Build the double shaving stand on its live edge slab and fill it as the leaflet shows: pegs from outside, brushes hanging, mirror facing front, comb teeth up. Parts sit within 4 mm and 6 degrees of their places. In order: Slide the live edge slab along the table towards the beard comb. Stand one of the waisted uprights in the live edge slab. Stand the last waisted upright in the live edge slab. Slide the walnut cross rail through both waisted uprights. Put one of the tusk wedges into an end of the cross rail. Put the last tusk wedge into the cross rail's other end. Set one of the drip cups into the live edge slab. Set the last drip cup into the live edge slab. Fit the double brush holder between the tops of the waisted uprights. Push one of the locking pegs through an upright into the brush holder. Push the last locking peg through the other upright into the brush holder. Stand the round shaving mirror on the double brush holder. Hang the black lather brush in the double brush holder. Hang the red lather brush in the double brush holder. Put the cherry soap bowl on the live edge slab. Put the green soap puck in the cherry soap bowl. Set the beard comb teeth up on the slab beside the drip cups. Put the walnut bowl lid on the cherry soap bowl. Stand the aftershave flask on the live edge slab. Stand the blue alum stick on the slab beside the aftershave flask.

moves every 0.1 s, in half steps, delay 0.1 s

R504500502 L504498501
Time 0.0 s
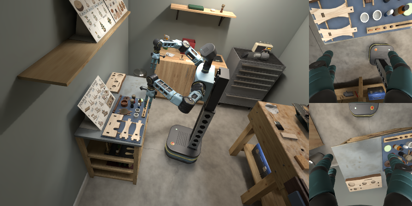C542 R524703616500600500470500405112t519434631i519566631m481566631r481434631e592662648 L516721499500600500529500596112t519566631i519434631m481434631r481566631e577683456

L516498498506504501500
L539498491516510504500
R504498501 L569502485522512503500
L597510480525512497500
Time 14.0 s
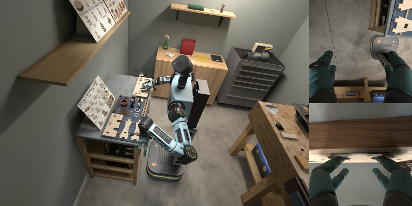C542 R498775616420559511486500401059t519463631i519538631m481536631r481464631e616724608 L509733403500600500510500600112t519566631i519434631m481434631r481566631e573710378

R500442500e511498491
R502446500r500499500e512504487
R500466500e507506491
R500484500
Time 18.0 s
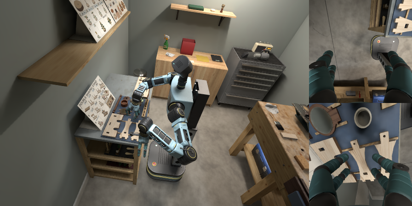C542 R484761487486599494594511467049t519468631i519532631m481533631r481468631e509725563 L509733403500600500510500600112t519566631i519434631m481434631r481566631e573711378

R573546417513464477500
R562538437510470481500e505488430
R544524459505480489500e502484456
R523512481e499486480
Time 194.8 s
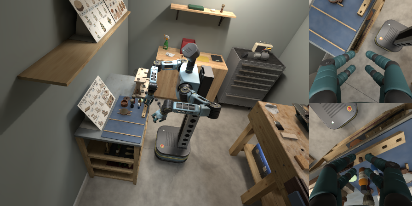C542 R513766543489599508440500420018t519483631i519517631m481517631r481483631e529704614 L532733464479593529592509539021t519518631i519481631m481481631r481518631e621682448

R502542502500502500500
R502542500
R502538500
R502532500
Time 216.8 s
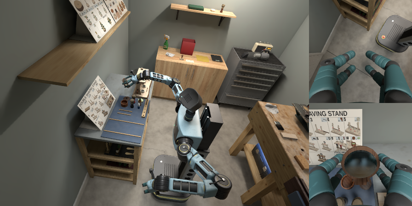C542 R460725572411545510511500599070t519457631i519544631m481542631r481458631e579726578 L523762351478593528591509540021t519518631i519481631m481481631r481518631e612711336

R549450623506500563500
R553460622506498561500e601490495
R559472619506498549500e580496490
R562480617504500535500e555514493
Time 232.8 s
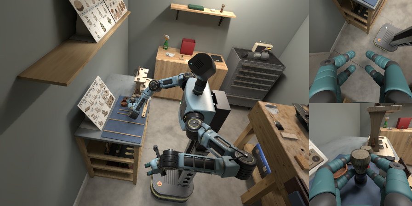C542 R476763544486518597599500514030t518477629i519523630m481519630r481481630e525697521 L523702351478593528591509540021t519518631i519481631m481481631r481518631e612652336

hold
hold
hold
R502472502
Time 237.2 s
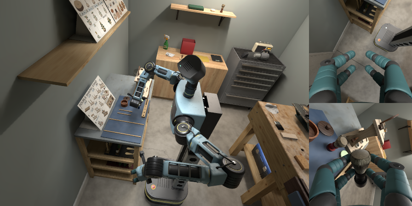C542 R493742540513542590543416533030t519477629i519523630m481519630r481481630e513668539 L507702342478593528591509540021t519518631i519481631m481481631r481518631e596652327

R621510516460546452500
R618512505457548456500
R612512494454550462500
R604512487452552468500
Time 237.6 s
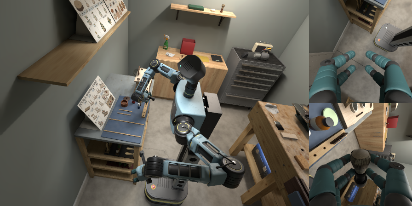C542 R516744541549554569529416545030t519477630i519523630m481519630r481481630e523668551 L507702342478593528591509540021t519518631i519481631m481481631r481518631e596652327

R594512478449554473500
R584510471446556479500
R573508463445556485500
R562506460445556489500
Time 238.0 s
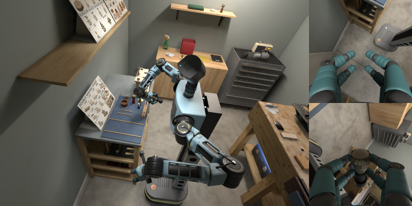C542 R532747536574560531533428561030t519477630i519523630m481519630r481481630e537670561 L507702342478593528591509540021t519518631i519481631m481481631r481518631e596652327

R548502456446558493500
R536500456448558499500
R524498457449560504500
R511496459449560508500
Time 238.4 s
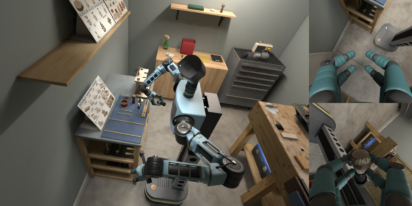C542 R541747527578561484554448567030t519477630i519523630m481519630r481481630e551672567 L507702342478593528591509540021t519518631i519481631m481481631r481518631e596652327

R498494466450560512500
R490492470454562516500
R480490479457562519500
R472488486459564521500
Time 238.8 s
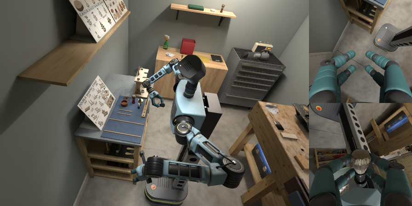C542 R540746519560555441579473555030t519477630i519523630m481519630r481481630e565672569 L507702342478593528591509540021t519518631i519481631m481481631r481518631e596652327

R464486497460564525500
R459484507462566527500
R453482518466566528500
R452482528468566528500
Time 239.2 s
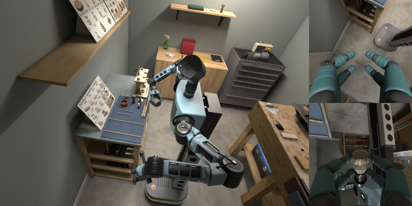C542 R533743518523543413597496524030t519477630i519523630m481519630r481481630e578671569 L507702342478593528591509540021t519518631i519481631m481481631r481518631e596652327

R450482540472568529500
R451482550474568529500e541490493
R454482563476570529500e533490492
R457484571476570529500e521488497
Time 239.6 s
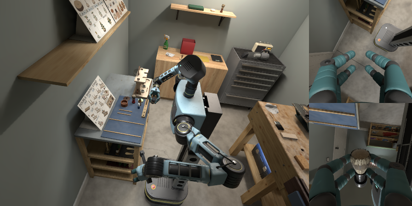C542 R522738526475525407596517478030t519477630i519523630m481519630r481481630e587669567 L507702342478593528591509540021t519518631i519481631m481481631r481518631e596652327

R461484582478572527500e512486500
R466488590481572526500e500488502
R471492601483574524500e489490505
R476494606483574524500i501465481m501471486r501528487e475496505 Le500496502
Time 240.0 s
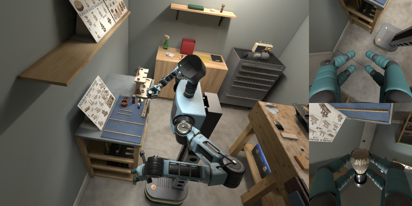C542 R515735539439508421578525443030t519477630i519523630m481519630r481481630e589668567 L507702342478593528591509540021t519518631i519481631m481481631r481518631e596651327

R483500613481574522500e465504508
R491506618481574520500e459514509 Le500504500
R496510623482576518500e454522510
R500518625480576516500
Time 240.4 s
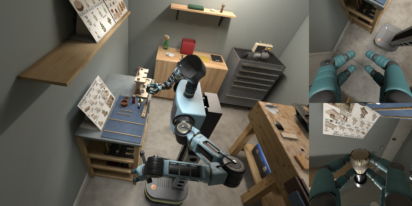C542 R512735560411491455542525413030t519476630i519523630m481519630r481481630e583668568 L507702342478593528591509540021t519518631i519481631m481481631r481518631e596651327

R500524627478576513500
R498532627476576511500
R496538623475572509500
R495540614473568507500
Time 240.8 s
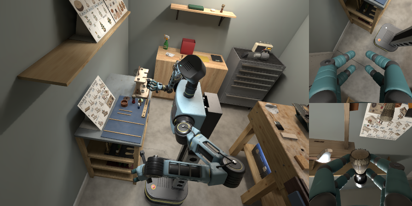C542 R512740586402479505493512401030t519476630i519523630m481519630r481481630e573677569 L507702342478593528591509540021t519518631i519481631m481481631r481518631e596651327

R496534594477556505500
R497526572481544504500
R501516542488528500500
hold
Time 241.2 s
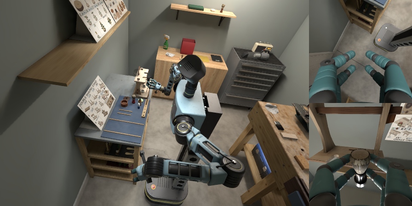C542 R511745600408479532467501405030t519476630i519523630m481519630r481481630e569681568 L507702342478593528591509540021t519518631i519481631m481481631r481518631e596651327

R501502506498506500500
hold
hold
R490496501502502502500
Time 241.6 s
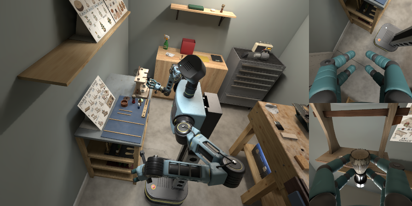C542 R511745601409479536464500407030t519476630i519523630m481519630r481481630e569682568 L507702342478593528591509540021t519518631i519481631m481481631r481518631e596651327

R479494503501502504500
R467496504
R459498503
R455498502
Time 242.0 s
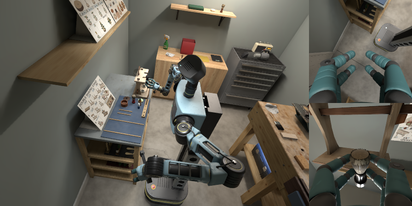C542 R506745602410477536463500407030t519476630i519523630m481519630r481481630e567683568 L507702342478593528591509540021t519518631i519481631m481481631r481518631e596651327

R457498505
R463504503
R474506501
R486504500
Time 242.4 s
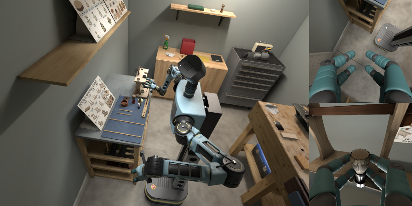C542 R499745603410477536463500407030t519476630i519523630m481519630r481481630e564685567 L507702342478593528591509540021t519518631i519481631m481481631r481518631e596651327

hold
R500500500
hold
hold
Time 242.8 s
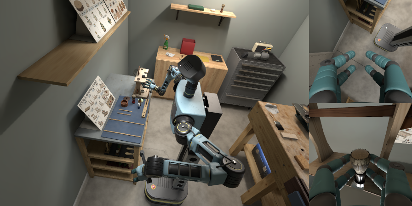C542 R498746603410477536463500407030t519476630i519523630m481519630r481481630e564685567 L507702342478593528591509540021t519518631i519481631m481481631r481518631e596651327

hold
hold
R500500498
hold
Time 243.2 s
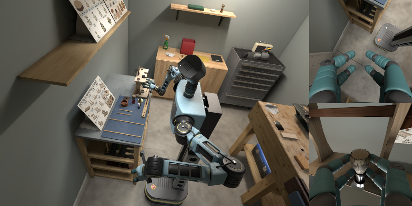C542 R498746603410477536463500407030t519476630i519523630m481519630r481481630e564685567 L507702342478593528591509540021t519518631i519481631m481481631r481518631e596651327

hold
R500500498
hold
Ri501465481m501472487r501529487
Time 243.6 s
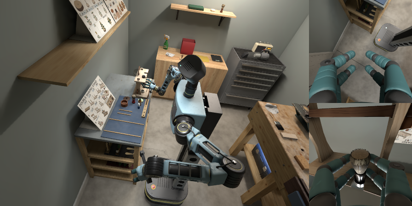C542 R498746603410477536463500407030t519476630i519523630m481519630r481481630e564685567 L507702342478593528591509540021t519518631i519481631m481481631r481518631e596651327

Ri501465481m501472487r501529487
Rt500511498i501481493m501485495r501515495
Rt500501500i500501500m500500499r500500499
Rt500498500i500502500m500502500r500498500
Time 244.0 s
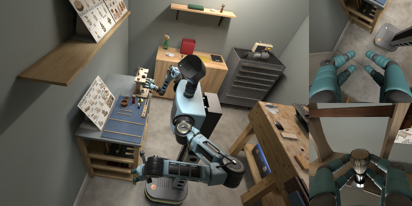C542 R498746603410477536463500407032t519475630i519523630m481519630r481480630e564685567 L507702342478593528591509540021t519518631i519481631m481481631r481518631e596651327

Rt500496500i500504500m500504500r500496500
Rt500493500i500506500m500510500r500491500
Rt500493500i500507500m500511500r500489500
Rt500497501i500505501m500508501r500492501
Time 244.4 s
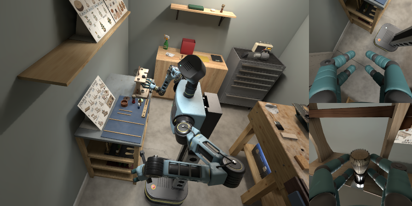C542 R498746603410477536463500407042t519470630i519528630m481526630r481474630e564685567 L507702342478593528591509540021t519518631i519481631m481481631r481518631e596651327

hold
hold
hold
R525504491
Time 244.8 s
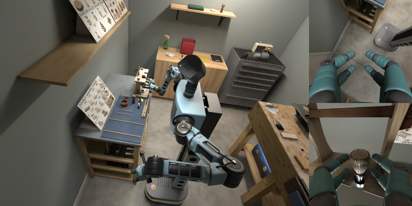C542 R498746603410477536463500407048t519468631i519532631m481532631r481468631e564685567 L507702342478593528591509540021t519518631i519481631m481481631r481518631e596651327

R547510480500498500500t500504500i500495500m500496500r500505500
R558520457499490496500t500507498i500490498m500490498r500510498
R551528436495480491500t500504500i500496500m500496500r500504500
R534538408490464483500t500508499i500489498m500489498r500511498
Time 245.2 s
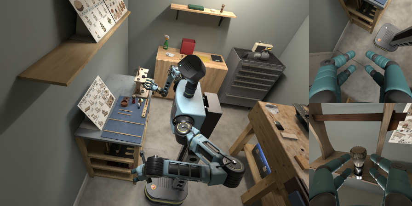C542 R507749596407480532467499405036t519473630i519526630m481526630r481474630e566685567 L507702342478593528591509540021t519518631i519481631m481481631r481518631e596651327

R517546387485450476500t500499501i500502501m500502501r500499501
R508546372481440471500
R507542364481436471500i500505501r500495501
R514534361481434473500
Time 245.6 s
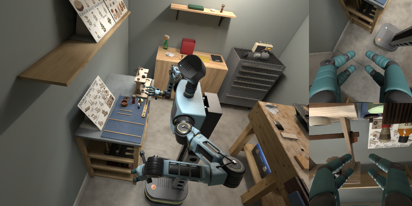C542 R508758574400497502498491400037t519473631i519527631m481527631r481474631e569683568 L507702342478593528591509540021t519518631i519481631m481481631r481518631e596651327

R520526361481432475500
R518514359481430477500
R514500359482430482500
R504482359481428488500
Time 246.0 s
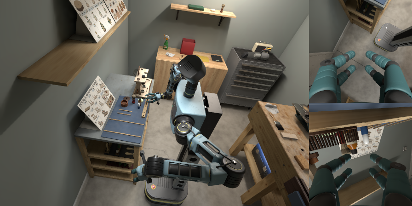C542 R511761551406507467531479407039t519472631i519527631m481528631r481473631e570681568 L507702342478593528591509540021t519518631i519481631m481481631r481518631e596651327

R496468362483426494500
R491454370484424498500
R490446376486422500500
R490438386490420501500
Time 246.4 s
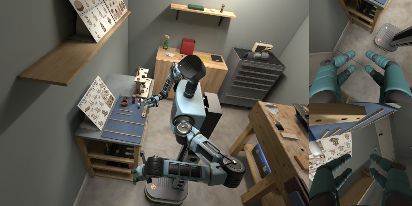C542 R510755526429505430566468432039t519472631i519528631m481528631r481472631e570679569 L507702342478593528591509540021t519518631i519481631m481481631r481518631e596651327

R489434396496420503500
R489434412502420502500
R489434426508420503500
R489438444516422500500
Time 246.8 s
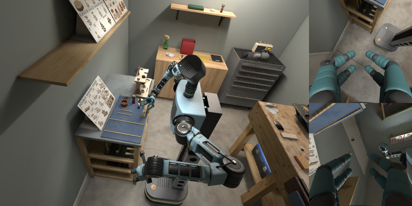C542 R509744507470502405590467471039t519472631i519528631m481528631r481472631e566678569 L507702342478593528591509540021t519518631i519481631m481481631r481518631e596651327

R487442460524424501500
R482444480534428498500
R474448495543434497500
R468452512551440496500
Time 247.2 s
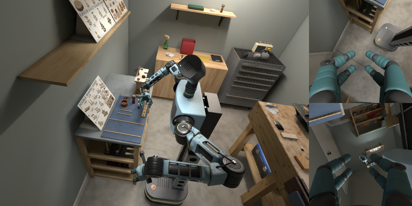C542 R508734501515517403594468509039t519472631i519527631m481528631r481472631e559677568 L507702342478593528591509540021t519518631i519481631m481481631r481518631e596651327

R462456525557448497500
R459458539563456496500e432464481
R455458549569464497500
R450458556573472495500
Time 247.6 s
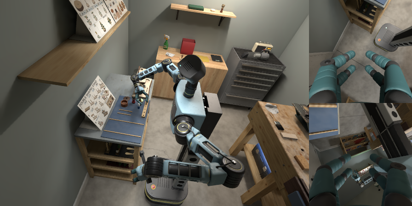C542 R502727506544546423588458524039t519472631i519527631m481528631r481472631e548673566 L507702342478593528591509540021t519518631i519481631m481481631r481518631e596651327

R447460564575478498500e439450470
R447462570579486498500
R446462572579492500500
R448462574580498502500
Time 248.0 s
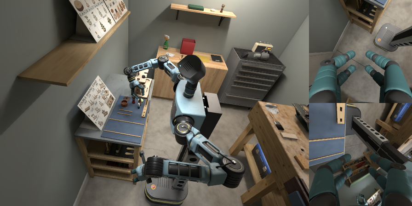C542 R493721519553573457584447513039t519472631i519527631m481528631r481472631e538665561 L507702342478593528591509540021t519518631i519481631m481481631r481518631e596651327

R448462574580500504500
R450466574580504506500
R452470575580506508500
R454474573579508510500e465464461
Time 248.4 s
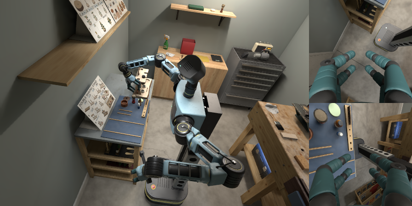C542 R484715533552585495584448486039t519472631i519527631m481528631r481472631e530658556 L507702342478593528591509540021t519518631i519481631m481481631r481518631e596651327

R457478571579508510500e461468457
R459488565579506512500
R460498561579504512500
R463512556579502512500
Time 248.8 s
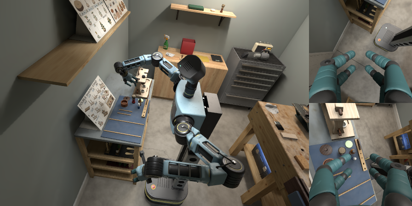C542 R477713546549581532585465461039t519472631i519527631m481528631r481472631e523652549 L507702342478593528591509540021t519518631i519481631m481481631r481518631e596651327

R467528552579498512500
R473554541577490510500
R478580529576482508500
R486610512570474505500
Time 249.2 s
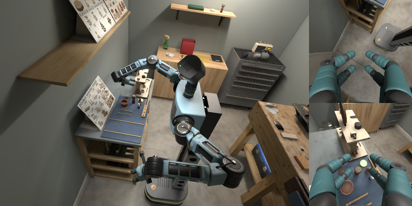C542 R471719555544559567587490451039t519472631i519527631m481528631r481472631e515655540 L507702342478593528591509540021t519518631i519481631m481481631r481518631e596651327

R497632496560468502500
R508644483549464498500
R519646474537464495500e488626440
R530640468525466493500e502624450
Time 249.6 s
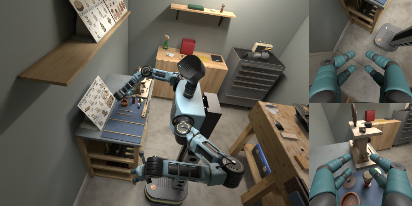C542 R470741555530530591594504467039t519472631i519527631m481528631r481472631e507671528 L507702342478593528591509540021t519518631i519481631m481481631r481518631e596651327

R537632466517470492500e518618458
R534608472511474491500e521594464
R527580477507480493500e522572473
R516546486
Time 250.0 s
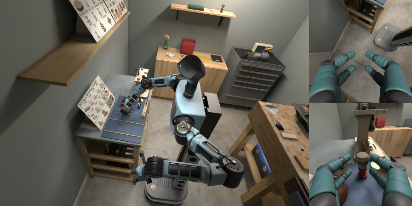C542 R475763550516518597599501484039t519472631i519527631m481528631r481472631e509692520 L507702342478593528591509540021t519518631i519481631m481481631r481518631e596651327

hold
R504506501
hold
hold
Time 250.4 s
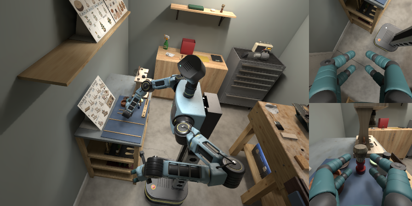C542 R476767549512517598599500487039t519472631i519527631m481528631r481472631e510697518 L507702342478593528591509540021t519518631i519481631m481481631r481518631e596651327

hold
hold
hold
R501498504
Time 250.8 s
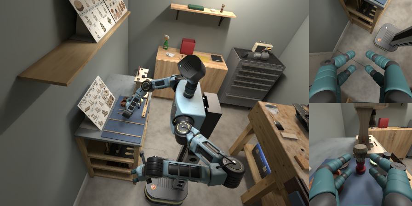C542 R476767549512517598599500487039t519472631i519527631m481528631r481472631e510697518 L507702342478593528591509540021t519518631i519481631m481481631r481518631e596651327

hold
hold
hold
R504502517
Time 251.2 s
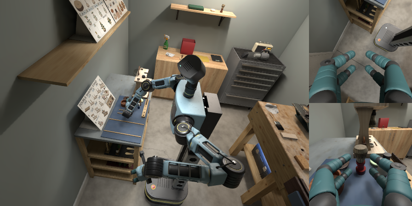C542 R476767549512517598599500487039t519472631i519527631m481528631r481472631e510697518 L507702342478593528591509540021t519518631i519481631m481481631r481518631e596651327

R506506533498500500500
R509508543e512506530
R508508545e514508532
R507506541
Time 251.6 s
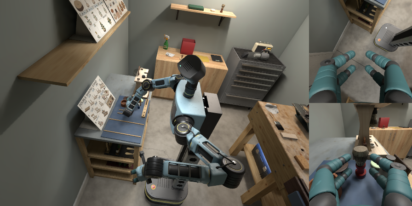C542 R477768555513518598599500487039t519472631i519527631m481528631r481472631e512697522 L507702342478593528591509540021t519518631i519481631m481481631r481518631e596651327

R506504535
R505504523
R503502510
hold
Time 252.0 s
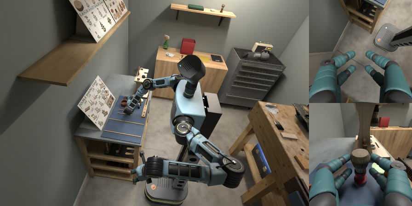C542 R478769560513518598599500487039t519472631i519527631m481528631r481472631e513698524 L507702342478593528591509540021t519518631i519481631m481481631r481518631e596651327

Rt500505500i500495500m500495500r500505500
hold
Rt500505500i500495500m500495500r500505500
Rt500505498i500492498m500493498r500507498
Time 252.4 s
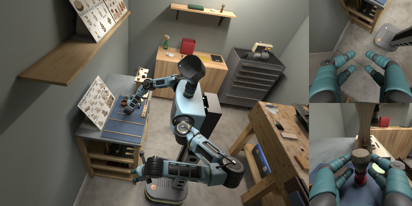C542 R478769560512518598599500487035t519475632i519526632m481523631r481477631e513698524 L507702342478593528591509540021t519518631i519481631m481481631r481518631e596651327

Rt500515494i500476491m500479492r500521492
Rt500523491i500465484m500469485r500531485
R502496502t500521492m500472487r500527487
R502486502t500515495i500475490m500481492r500518492
